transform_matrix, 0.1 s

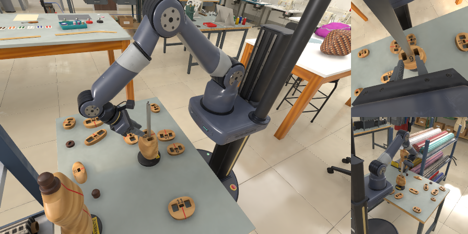R 446 3 935, -67 1 -75, 2 100 0, 33. Base. Camera 585 499 1448, -40 -65 -65, -89 45 9
matrix: -0.746 0.023 -0.666 0.446 0.020 1.000 0.013 0.003 0.666 -0.004 -0.746 0.935; gripper: 0.033
base: 0.000 0.000 0.000

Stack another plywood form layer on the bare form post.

matrix: -0.740 0.162 -0.653 0.464 0.127 0.987 0.101 -0.009 0.661 -0.009 -0.750 0.940
